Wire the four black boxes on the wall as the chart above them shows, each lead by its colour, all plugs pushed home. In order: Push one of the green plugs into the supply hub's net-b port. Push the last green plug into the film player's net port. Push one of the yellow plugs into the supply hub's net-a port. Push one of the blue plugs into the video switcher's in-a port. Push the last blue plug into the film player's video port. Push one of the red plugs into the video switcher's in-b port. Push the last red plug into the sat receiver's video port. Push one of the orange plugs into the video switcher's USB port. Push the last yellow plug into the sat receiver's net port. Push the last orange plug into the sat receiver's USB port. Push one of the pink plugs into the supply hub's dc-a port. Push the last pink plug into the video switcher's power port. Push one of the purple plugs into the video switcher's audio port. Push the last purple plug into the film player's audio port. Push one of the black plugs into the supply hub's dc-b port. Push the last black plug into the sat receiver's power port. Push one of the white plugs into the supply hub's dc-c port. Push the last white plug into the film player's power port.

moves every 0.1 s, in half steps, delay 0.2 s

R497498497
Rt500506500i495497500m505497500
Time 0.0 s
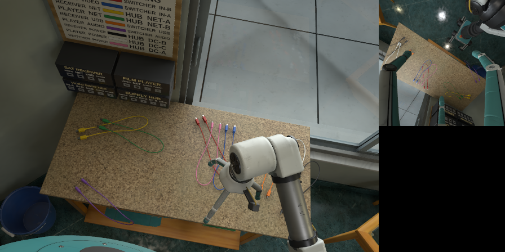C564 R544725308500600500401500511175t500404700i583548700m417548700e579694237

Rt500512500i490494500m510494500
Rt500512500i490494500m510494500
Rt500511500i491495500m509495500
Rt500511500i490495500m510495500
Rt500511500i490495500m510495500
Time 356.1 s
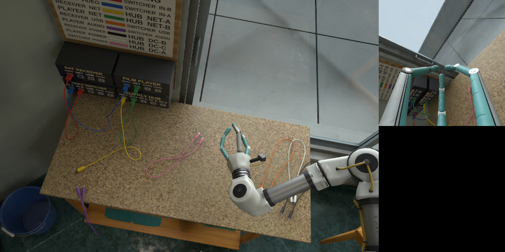C564 R564766380497531595505595469018t500485699i513508700m487508700e646708324

R543510482494456489500e637498460
R543512482495456487500e648530451
R543508485495454487500e650536439
R542510484495454487500e641536431
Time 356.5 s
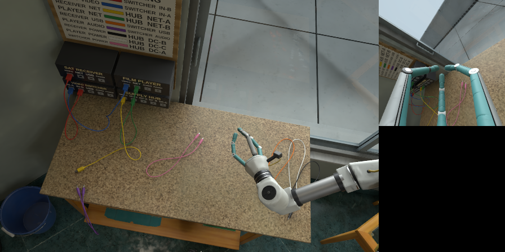C564 R571769377475535590520593470018t500485699i513508700m487508700e667704319

R540508485497454489500e627522426
R540510485497454489500e614512422
R542510487497454489500e597494423
R540510485495454487500e584492425
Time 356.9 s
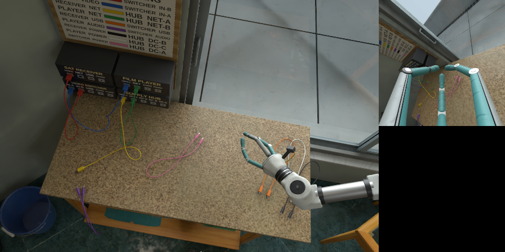C564 R578771374454539580534591475018t500485699i513508700m487508700e691709309

R540508485495454487500e570484432
R539508487495454487500
R540510488495454487500
R539512487494454489500
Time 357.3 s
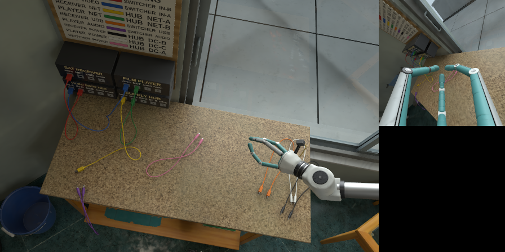C564 R584773371438545564547587484018t500485699i513508700m487508700e706708297

R539516490494454489500
R538524488494454489500
R539538490495456487500
R538550488495456487500
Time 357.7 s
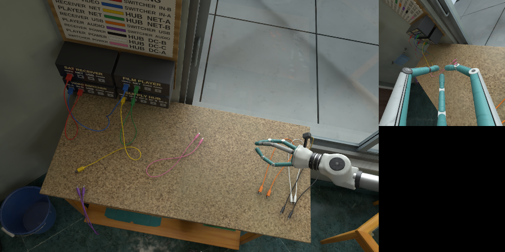C564 R591776368426551544555583496018t500485699i513508700m487508700e713706290

R539556490495456487500
R539558490495454487500
R538558491495454487500
R535560491495454487500
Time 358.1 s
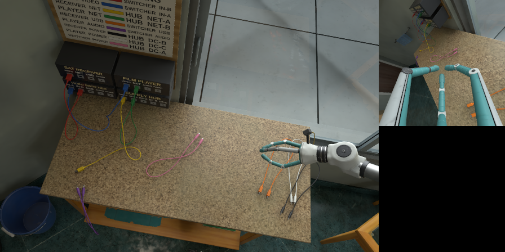C564 R598786365421558522561579510018t500485699i513508700m487508700e714710289

R535560491495454487500
R535562488495456487500e466544537
R536560490495456487500e461542540
R536560490497456486500e458548540
